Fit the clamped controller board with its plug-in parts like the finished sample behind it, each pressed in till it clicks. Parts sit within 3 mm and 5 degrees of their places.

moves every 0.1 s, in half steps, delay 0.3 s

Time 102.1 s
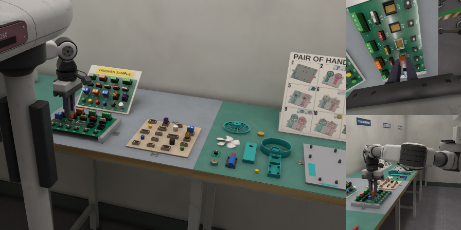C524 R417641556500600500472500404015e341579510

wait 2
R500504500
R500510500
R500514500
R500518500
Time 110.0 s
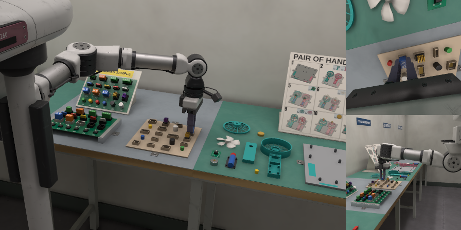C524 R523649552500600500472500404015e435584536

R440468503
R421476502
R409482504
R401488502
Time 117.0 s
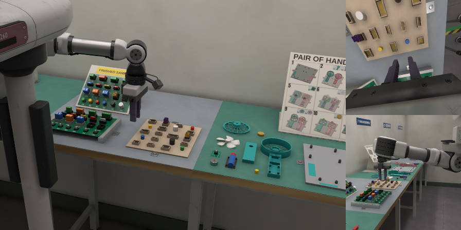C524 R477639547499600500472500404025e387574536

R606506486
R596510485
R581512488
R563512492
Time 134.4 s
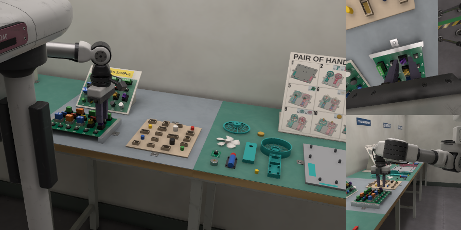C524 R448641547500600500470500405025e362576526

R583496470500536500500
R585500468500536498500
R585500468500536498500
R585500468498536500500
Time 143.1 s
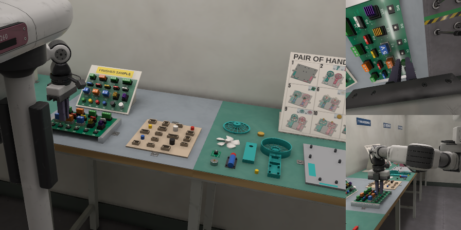C524 R413642548501600500472500404012e337580504

R489514504
R496508501
hold
hold
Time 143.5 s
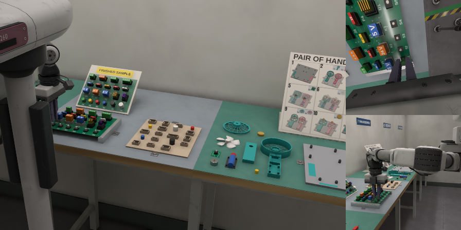C524 R404644550500600500472500404012e332581498

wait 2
R502504500
R502508500
R500510500
R500512500
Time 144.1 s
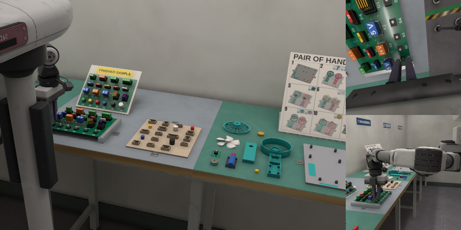C524 R404645550500600500472500404012e332582498

R500514500
R500514500
R500514498
hold
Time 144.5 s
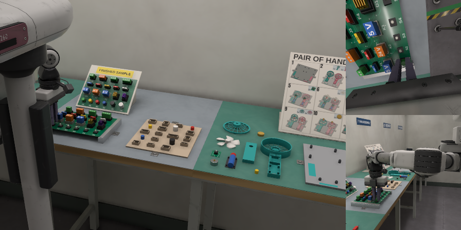C524 R404647550500600500472500404012e332583498

R500506500
R500500500
R500498500
hold
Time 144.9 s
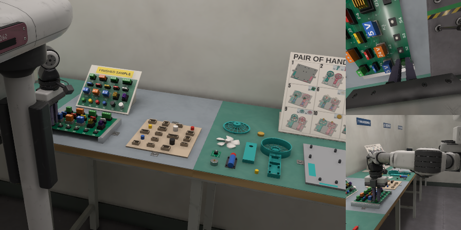C524 R404647550500600501472501404012e332583498

hold
hold
hold
R500498500500500500510
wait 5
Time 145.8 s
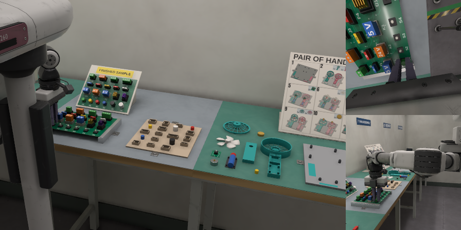C524 R404647550500600500472500404014e332583498

R500494500
R500482500
R510472500
R530470503
R554474506
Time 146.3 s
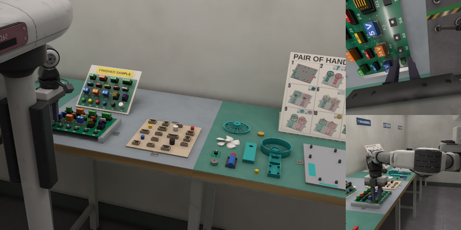C524 R404646550500600500472500404022e332582498

R575480511
R589488513
R598496512
R602500511
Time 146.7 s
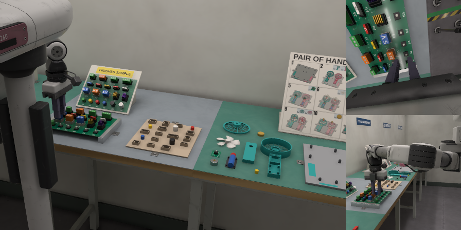C524 R412640551500600500472500404022e336579502

R604500512
R606500514
R606500514
R604500512
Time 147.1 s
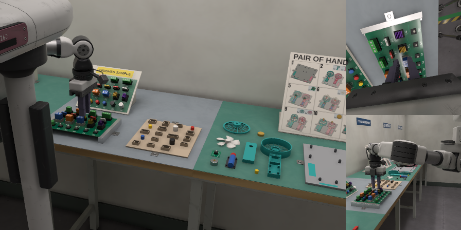C524 R434639554500600500472500404022e350577517

R602500511
R604500514
R604502514
R596508512
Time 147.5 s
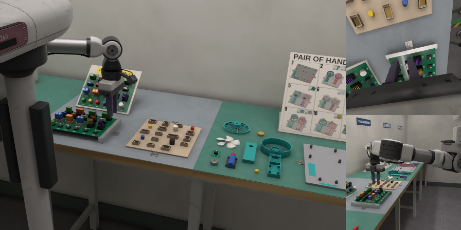C524 R457639557500600499472499404022e369577530

R586518510
R568526508
R546530506
R526528504
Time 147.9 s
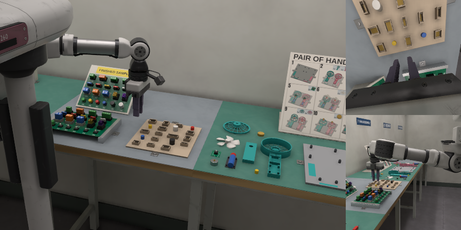C524 R478640560500600499472499404022e390577537

R510522502
R502516500
hold
hold
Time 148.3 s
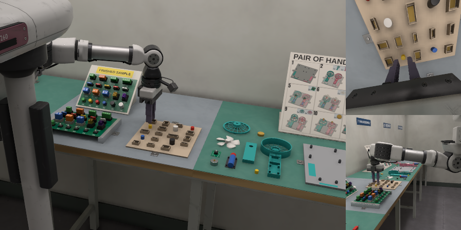C524 R487646561500600499472499404022e401581540

hold
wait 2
R500512500
R500524500
R500524498
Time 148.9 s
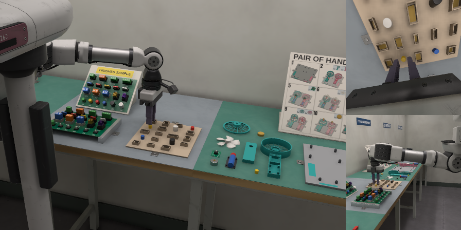C524 R487648562500600500472500404022e401582540

R500514498
R500506500
hold
hold
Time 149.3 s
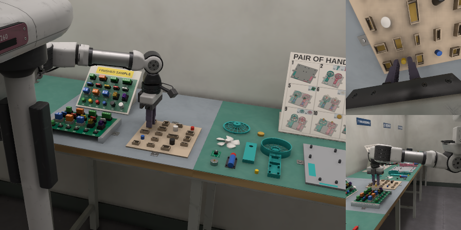C524 R487651561500600500472500404022e401584540

R500500500502500500478
hold
hold
hold
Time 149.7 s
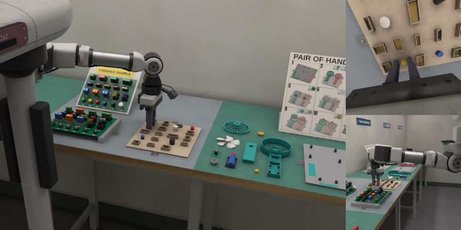C524 R487652561500600500472500404022e401584540

hold
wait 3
R498490500
R496478499
R488464497
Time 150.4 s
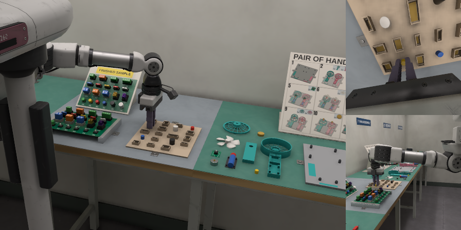C524 R487652561500600500472500404012e401584540

R476454497
R455452492498500500500
R435460489
R419472487e422488482
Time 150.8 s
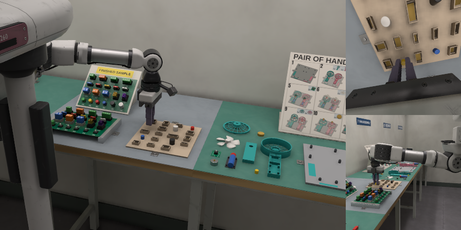C524 R486648561500600501472501404012e400582540

R409486485e413498478
R405494484
R403500486
R403500486
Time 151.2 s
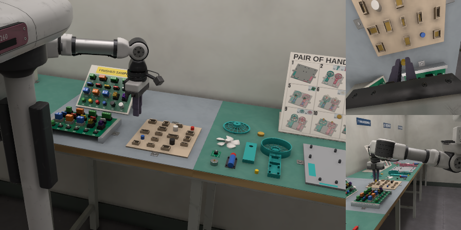C524 R473639559500600500472500404012e386577537

R403500484
R403500484
R403500484
R403502484
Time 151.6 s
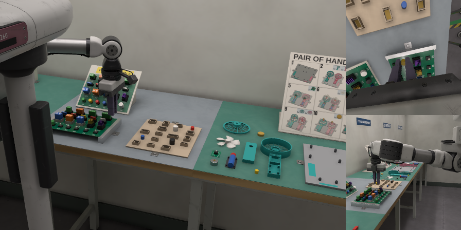C524 R452638555501600500472500404012e366577529

R405504484
R413508486
R425512489
R441518490
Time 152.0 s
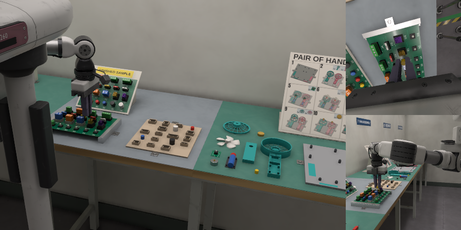C524 R431638551500600500472501404012e348577516

R459522492
R478520497
R492516500
hold
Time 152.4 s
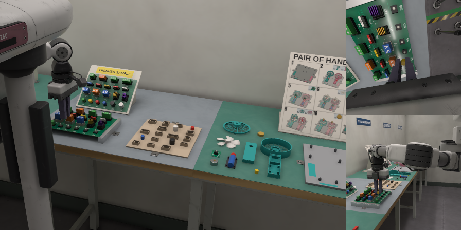C524 R414641548500600500472500404012e337579504

hold
hold
hold
R500502500
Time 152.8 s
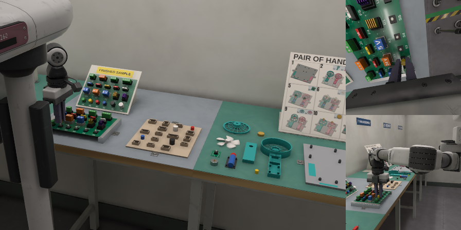C524 R411644548500600500472500404012e335581502

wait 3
R500504500
R500508500
R500510500
R500512500
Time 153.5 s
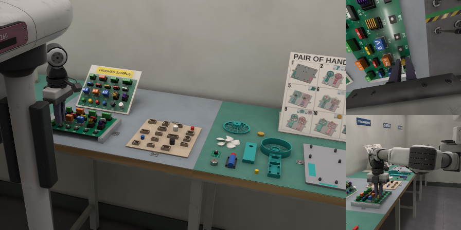C524 R411644548500600500472500404012e335581502

R500514500
R500514500
R498514500
hold
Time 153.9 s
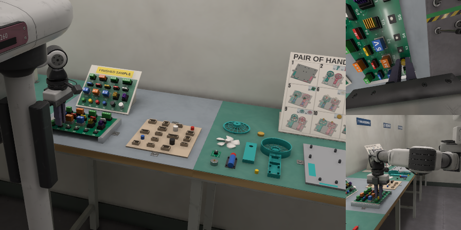C524 R411647548500600500472500404012e335582502

R498508500
R500502500
R500500500
hold
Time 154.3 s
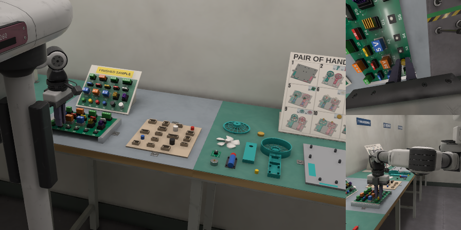C524 R411647548500600501472501404012e335582502

hold
hold
hold
R500500500500500500510
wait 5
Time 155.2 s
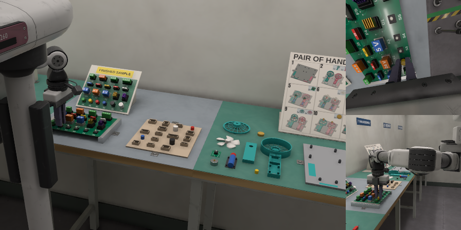C524 R411647548500600500472500404012e335582502

R500492500
R500480500
R512472503
R534470504
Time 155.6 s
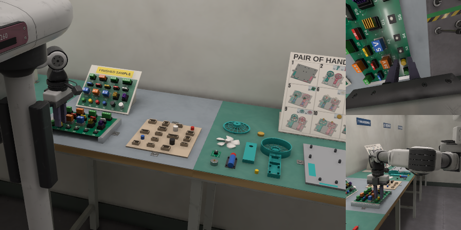C524 R411647548500600500472500404022e335582502

R558474505
R580480508
R596488512
R606496512
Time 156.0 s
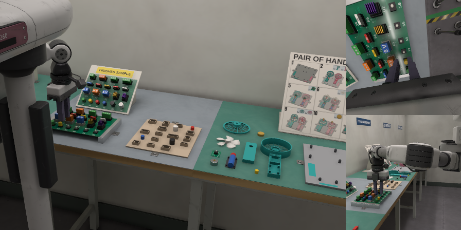C524 R416641549500600500472500404022e337579504

R610500511
R612500512
R612500512
R612500512
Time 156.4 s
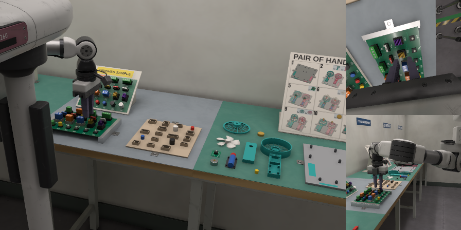C524 R437639551500600500472500404022e351576519

R610500511
R610500511
R610500511
R610500511
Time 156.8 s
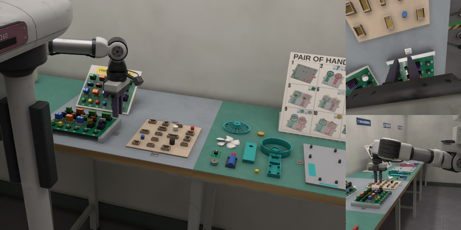C524 R462639554500600500472500404022e373576532

R610500513
R610500513
R610502511
R610502511
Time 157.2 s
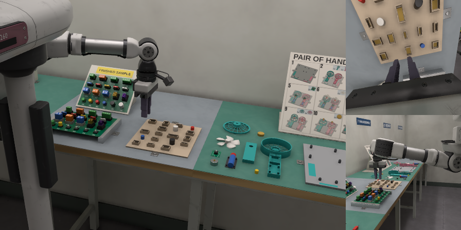C524 R486639557500600499472499404022e396577538

R604508512
R590518511
R570526510
R550532507
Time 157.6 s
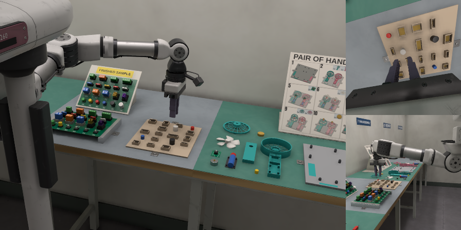C524 R510639560500600499472499404022e421579539

R530532505
R512524503
R501516502
hold
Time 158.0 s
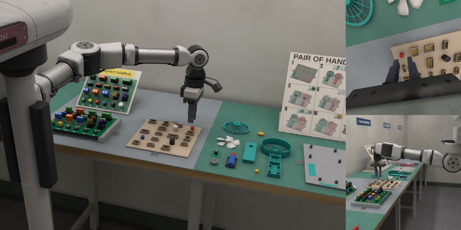C524 R524645562500600499472499404022e439583535

hold
hold
hold
hold
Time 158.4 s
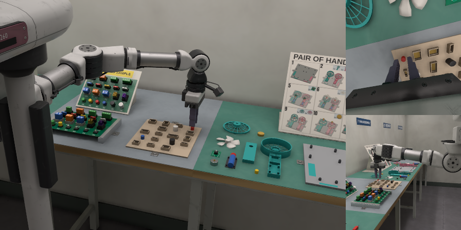C524 R525648562500600500472500404022e440585535

R500512500
R500522500
R500524500
R500516500
hold
R500502500
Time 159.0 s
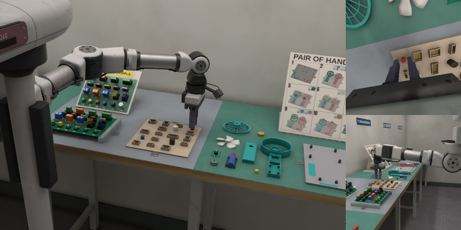C524 R525649562500600500472500404022e440587535

R500500500500500500478
hold
hold
hold
hold
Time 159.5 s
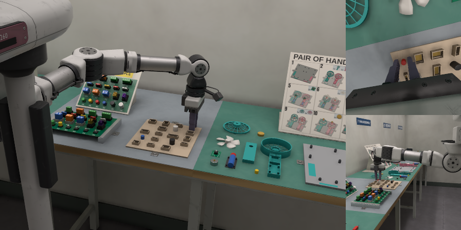C524 R525652562500600500472500404022e440588535

hold
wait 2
R498488500
R496476499
R486462499
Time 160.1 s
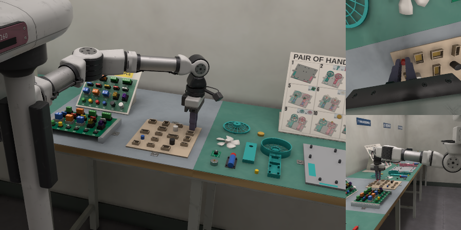C524 R525652562500600500472500404012e440588535

R472452498
R448452494
R427460489
R411474487
